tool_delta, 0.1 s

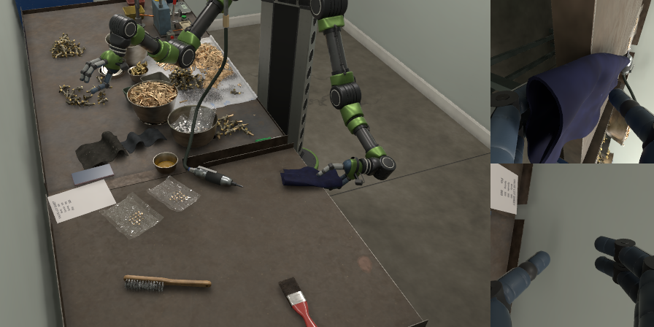R -521 931 1539, -56 39 -73, -24 -92 -31, 45, tips 0 -32 145, 12 31 146, -12 31 146. L 338 1291 1452, -87 46 -16, -45 -89 -8, 44, tips 0 47 146, 12 -14 146, -12 -14 147. Camera 1286, 2 64 77, 100 -2 0

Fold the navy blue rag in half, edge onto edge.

R500500500500500500501t500500500i500500500m500500500 L504497498518496502501t500500500i500500500m500500500
